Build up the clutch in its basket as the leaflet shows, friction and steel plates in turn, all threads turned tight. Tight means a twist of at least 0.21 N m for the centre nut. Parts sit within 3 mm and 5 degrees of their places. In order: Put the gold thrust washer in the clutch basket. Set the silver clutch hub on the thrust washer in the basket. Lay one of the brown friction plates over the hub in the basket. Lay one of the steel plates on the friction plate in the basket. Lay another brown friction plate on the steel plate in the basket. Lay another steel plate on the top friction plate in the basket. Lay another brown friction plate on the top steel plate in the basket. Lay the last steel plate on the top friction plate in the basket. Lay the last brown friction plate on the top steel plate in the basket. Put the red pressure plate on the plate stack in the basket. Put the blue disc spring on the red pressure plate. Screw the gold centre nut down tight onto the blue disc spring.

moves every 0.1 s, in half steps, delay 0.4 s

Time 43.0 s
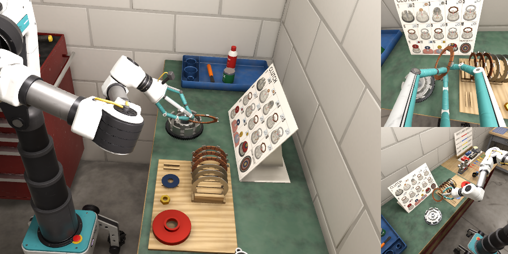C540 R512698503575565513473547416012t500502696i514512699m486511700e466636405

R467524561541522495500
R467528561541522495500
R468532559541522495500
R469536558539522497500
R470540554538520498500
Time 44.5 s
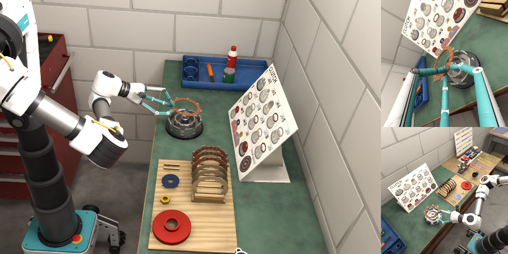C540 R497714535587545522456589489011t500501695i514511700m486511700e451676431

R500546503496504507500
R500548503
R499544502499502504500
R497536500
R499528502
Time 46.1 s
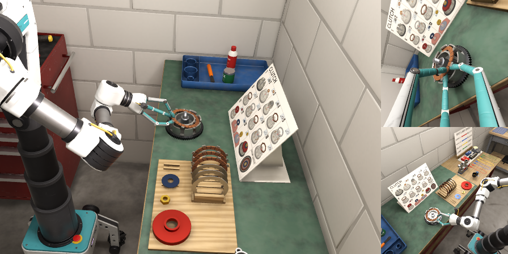C540 R497728534585549520452587489011t500500696i514512700m486512701e447680432

R488498498t500487502i505501500m495500500
R480498496t500485503i504500500
R475492495499500502500i503499500m498499500
R477484496498500506500t500495502e506494500
R483476499496502515500t500498501i500499500
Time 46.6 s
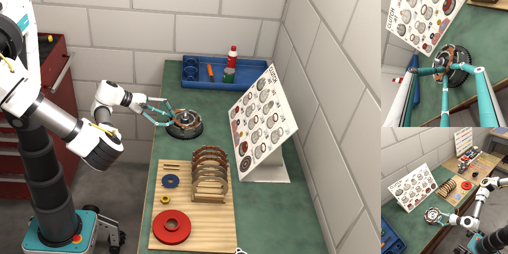C540 R497728534585549520452587489018t500497696i517513700m483513700e447680432

R490472499493502520500m501499500
R494472498496502520500i498499500m502499500
R495472490503506515500i497498500m503498500
R499472470511514509500i497498500
R502472452519522505500i498498500
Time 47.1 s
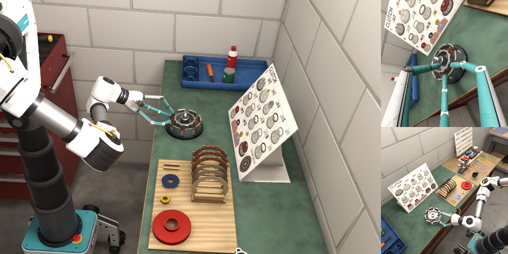C540 R493726533582554519447584488031t500482699i520512700m480512700e448680431

R506472434525528505500
R509476424529530506500
R511476418530532505500
R514478415530534505500
R513480417530534505500
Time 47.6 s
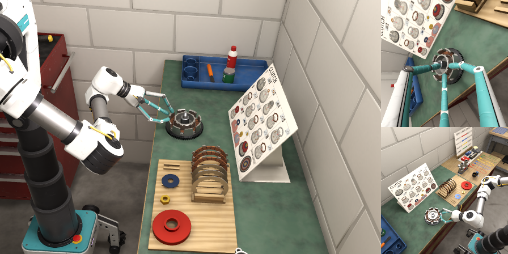C540 R493720527578561515439579498025t500482699i517510700m483510700e448679428

R514482418532534506500
R514484418532532506500
R516484416530532505500
R516484416530534505500
R516484416530534505500e465498436
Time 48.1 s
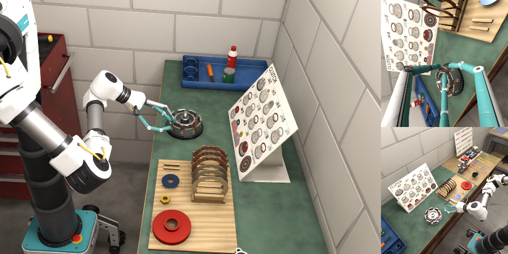C540 R495716508578562511439572532025t500482699i517509700m484510700e442683413

R517484418530534505500
R518486416530532505500
R518486416530532505500
R518486416532534506500
R518486416532534506500
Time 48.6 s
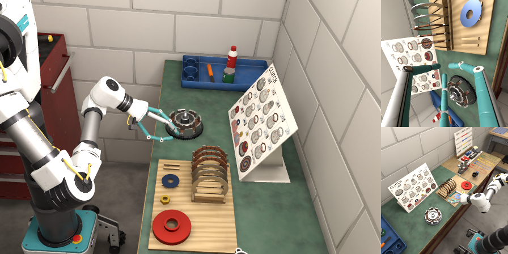C540 R499712488577563506448558563025t500482699i517509700m484510700e433684398

R520488417532534506500
R520490417529532506500
R520488417529532506500
R521490416530532505500
R523492417530534505500
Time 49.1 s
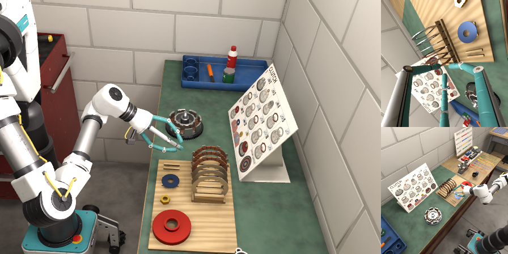C540 R504710469575566502465538586025t500482699i517509700m484510700e424683385

R525496421529532506500e466474450
R527496428527530505500e472474456
R524502444523524504500
R519504461516518503500
R512504479509512502500
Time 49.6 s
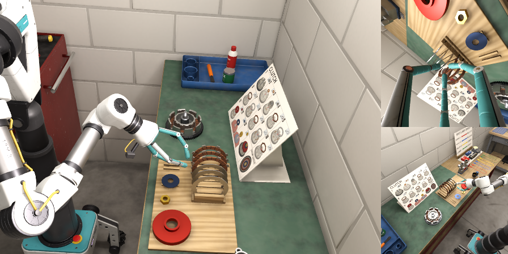C540 R509709450573569500487514598025t500482699i517509700m484510700e415679373

hold
hold
hold
R512510505t500497500i502501500m498501500
R525524505t500493500i506504500m494503500
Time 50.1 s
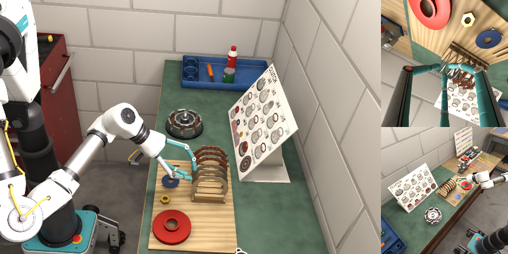C540 R513710439570571498502500600025t500482699i517509700m484510700e412676368

R533532504500498500500
R531530503t500496500i503502500
R524524502
R519518503
R512510502
hold
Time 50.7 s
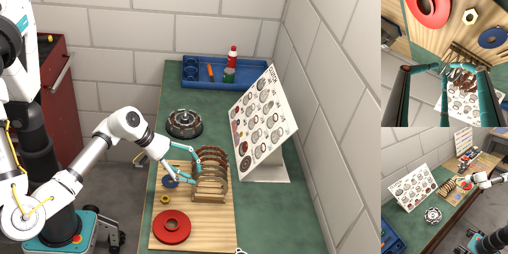C540 R516713439570571498502500600034t500476699i521512700m480512700e413677369

hold
hold
Rt500512500i491495500m509495500
Rt500515499
Rt500515498
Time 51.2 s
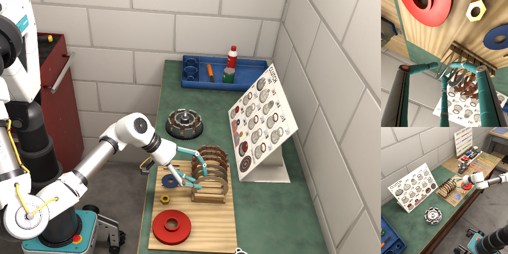C540 R521718439570571499502500600039t500474699i522513700m478513700e414678371

Rt500516497
Rt500515497
Rt500513497
Rt500517494i500498500m500498499
Rt500519492i499495499m500495498
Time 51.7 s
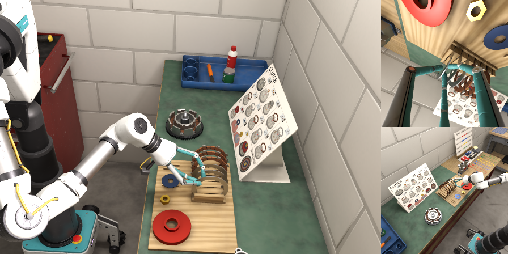C540 R521718439570571499502500600014t500491698i514508700m486508700e414678371

Rt500521489i499492498m501491497
Rt500520490i499488498m501487497
Rt500520489i499485497m502483497
Ri498482496m502481497
hold
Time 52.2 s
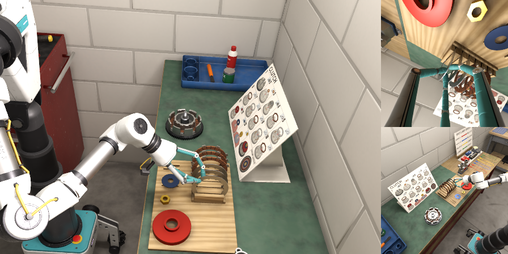C540 R521718439570571499502500600012t500502697i514511700m486512700e413678371

R497494503
R497478503
R497456503498500499500
R497430503497498497500
R497416503493494496500
R495406509485486493500
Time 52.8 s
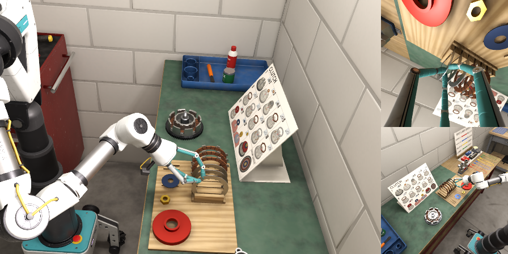C540 R521718439570571499501500600009t500500696i514509699m486509699e414678371

R492406519478476489500t500507498i499498501m500498500
R487412537473470488500t500510497i499496501m501496500
R483422551470468485500t500514495i498494500m501494499
R479436566470468485500t500517493i498490498m502490498
R477448577470468485500t500519491i498486496m503487496
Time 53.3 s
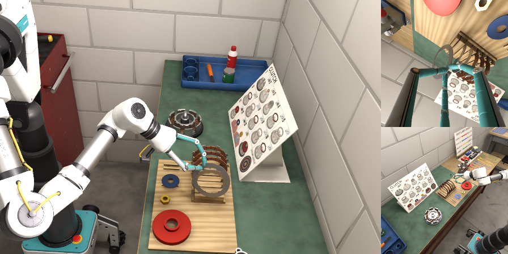C540 R521704439572569499498504600010t500502695i514509699m486509700e417674369

R476462584470468485500t500520490i497482495m503483495
R475474589470466485500
R472486592470466485500
R471494593470466485500
R471502593470468485500t500504497i499494499m501494499
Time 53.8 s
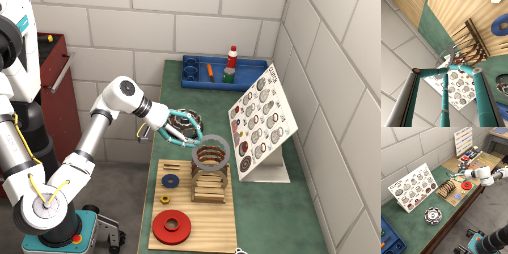C540 R518686453579561503474529592013t500503696i514512700m486511700e425670372

R474508593470468485500t500507496i499491498m501491499
R475514592472466487500t500510495i499487498m502488499
R474518590472466487500t500515493i499485497m502485498e527498533
R472524589472466487500t500518492i498483497m503483497e525498532
R475528589470466485500i497482496m503482495e526498535
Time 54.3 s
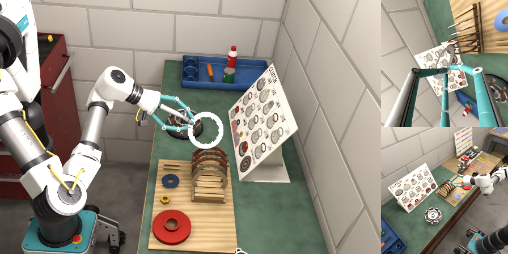C540 R513684473583554511457552574012t500502696i514511700m486511700e434672381

R476532587470466485500e523500535
R476536584470466485500e522498536
R476538584470466485500
R476540582472468487500
R477542583472468487500
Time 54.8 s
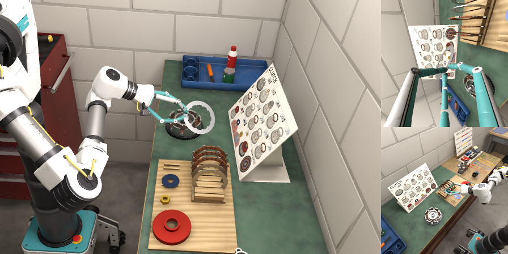C540 R508689493585549521448571547009t500500696i514509700m486509700e440673390

R477546580472466487500
R478550578470466485500
R479552574470466485500
R482552568472468487500
R484552562473470488500
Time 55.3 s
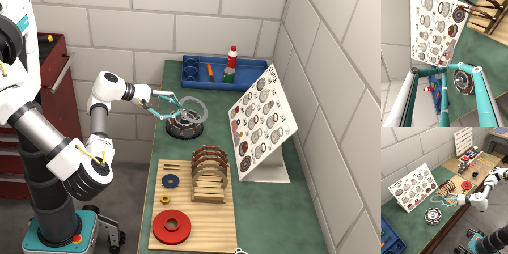C540 R503698512583546531448584517009t500500696i514509700m486509700e445673400

R486546548479476490500
R490538533484482491500
R493522518491488495500
hold
hold
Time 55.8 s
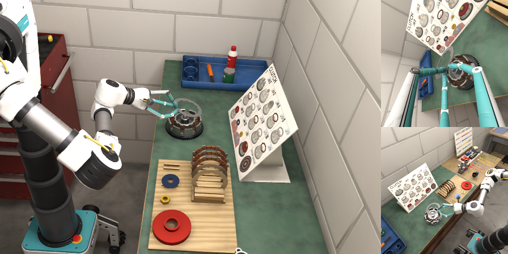C540 R499710528579545541457589486009t500500696i514509700m486509700e450673409

hold
hold
hold
R498516499503498497500e496500492
R500534497505494494500
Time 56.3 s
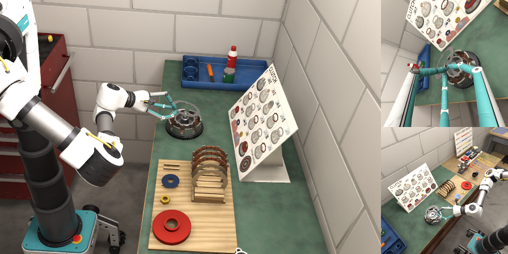C540 R498714531578545544460589478009t500500696i514509700m486509700e451672411

R500550494508492491500
R498552496508492491500
R496548499505494494500
R496540502503496497500
R499528502
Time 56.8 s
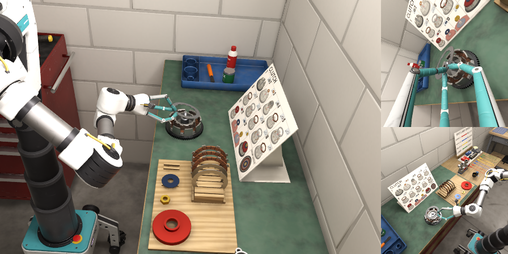C540 R498718531578543546463590479009t500500696i514509700m486509700e450672410

R499520502
R499512502
hold
hold
hold
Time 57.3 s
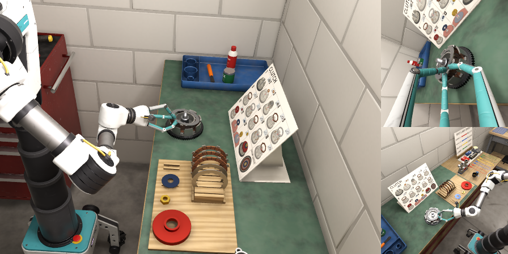C540 R498727531577539550466592481009t500500696i514509700m486509700e446676408

Rt500504499i499499500m500499500
Rt500501500i500499500
Rt500499500i501500500m499500500
hold
Rt500499499i502500499m498500499
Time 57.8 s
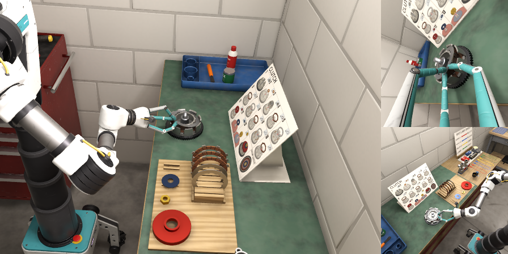C540 R498729531577539550466592481009t500500696i514509700m486509700e446677408

R496498502t500498500i503500500m497500500
R490498497t500492501i506502500m494501500
R482496493t500487502i507502500m494501500
R478492489499500502500t500488502i506502500m497500499
R478486489497500503500t500493502i504502500
R485478493494500510500t500497501i500501500m502499500
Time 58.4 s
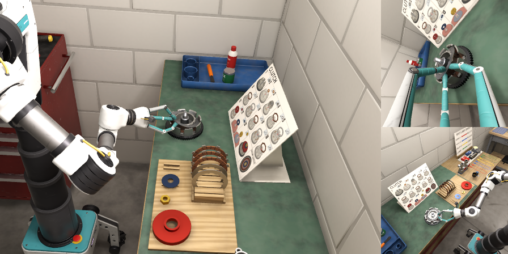C540 R498728531577539550466592481015t500497697i516510700m484511700e446677408

R491474498490500515500t500498500i497499500m503498500
R496476502490500518500t500499500i495498500m504498500
R496484502490500515500i495497500
R497488503
hold
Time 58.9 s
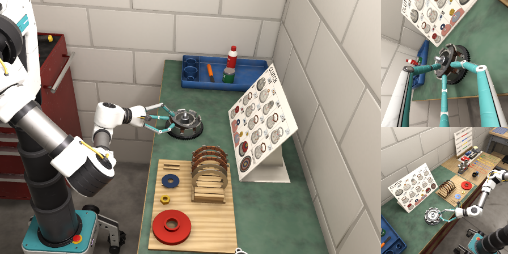C540 R495727528577541549464591479031t500482699i523512700m480511699e445676406

hold
hold
R508496506496502505500
R514494512491502511500
R523496519487502515500
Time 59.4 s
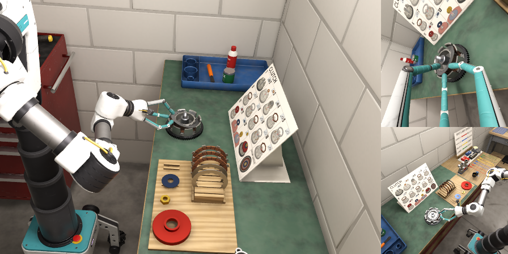C540 R494724528572551547456586474025t500481699i516509700m484509699e449672406

R524502521485502518500
R520504517486504517500
R511508512488504514500
R502512507
R500514503
R499516502
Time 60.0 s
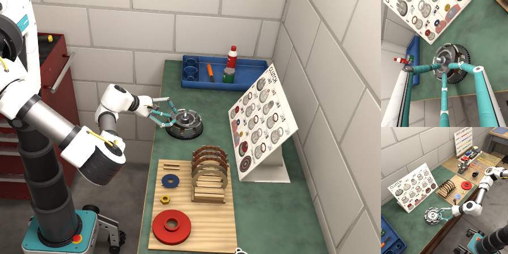C540 R497724530568559543449580470025t500481699i516509700m484509699e453669411

R499516502i500501500
hold
Rm499501500
hold
hold
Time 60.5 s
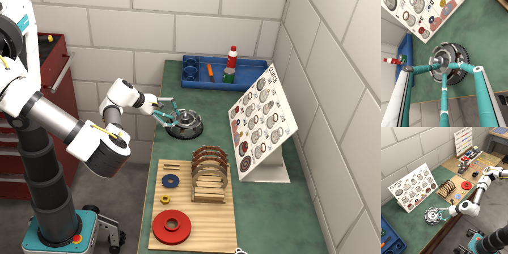C540 R499727531565565538444576467024t500481699i516509699m484508699e455667414

R497486500
R496472499497498500500
R496464489491494498500
R495466478483490496500e523456485
R499466460474486494500e529442478
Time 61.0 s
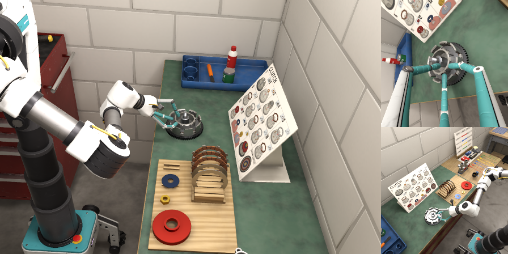C540 R499729531565566538444576467025t500481699i516509699m483510699e455668414

R503464447467484493500
R509464437462482492500
R510466432461480493500
R513468432460480492500
R513468432460480492500
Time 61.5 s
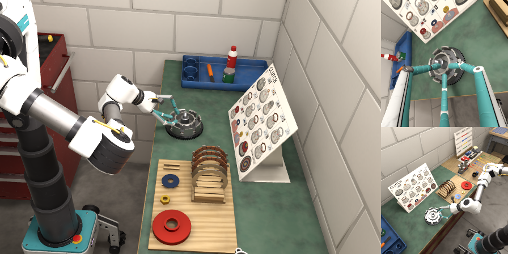C540 R499723527564567536447573457025t500481699i516509699m483510699e458661412

R514470431460480492500
R514472431460478492500
R517474430460480492500
R517476430460480492500
R517476433461480491500
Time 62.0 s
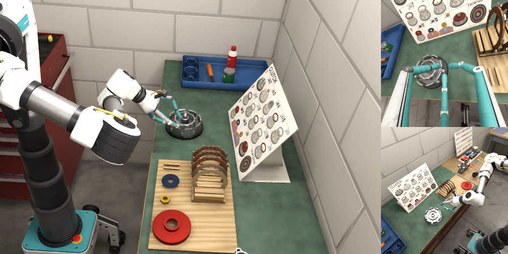C540 R501715510564573524461558428025t500481699i516509699m483510699e464645405

R518478432461480491500
R521480431460480492500
R524482431460480492500
R526486435462480492500
R523492441464482493500
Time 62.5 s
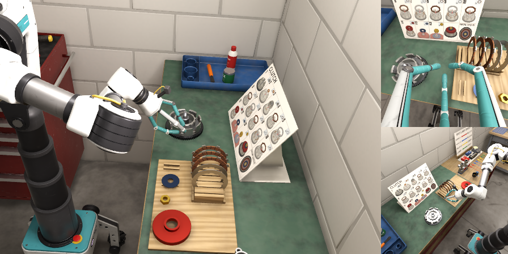C540 R506710493566574512478535409025t500481699i516509699m483510699e466630399

R523498454471486494500
R520504470477488496500
R514504486
hold
R500498500498500499500
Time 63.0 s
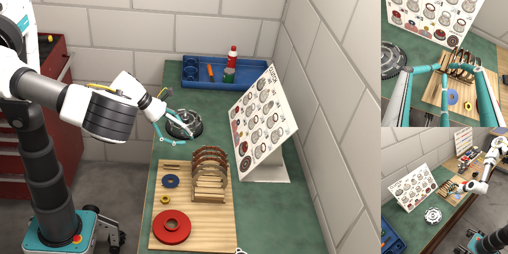C540 R511707479569572503493511401025t500481699i516509699m483510699e465618394

hold
R497498503
R500500503t500497500i503502500m498501500
R512512505t500493500i506504500m494503500
R523524504
